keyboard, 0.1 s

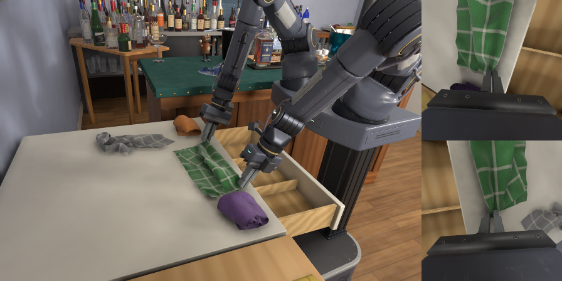R 4 495 891, -32 90 -30, -86 -41 -31, 7. L 118 496 637, -44 90 -4, 81 41 43, 3. Base. Camera 1301, 2 49 87, 100 -4 0

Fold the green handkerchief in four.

R> w1 x3 L> f1 x2
